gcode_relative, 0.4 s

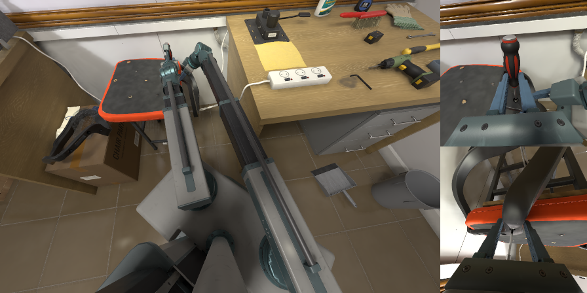R 507 692 592, -21 64 -74, -94 -35 -4, 47. L 494 726 689, 62 71 -33, 76 -65 0, 20. Camera 12 39 1211, 36 27 -89, 59 -81 0

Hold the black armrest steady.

T1 G91 G1 X-0.1 Y0.0 Z-0.3 A0.0 B0.0 C0.0 S37.9
T2 G91 G1 X0.2 Y0.0 Z-2.5 A-0.5 B0.6 C-3.9 S0.0
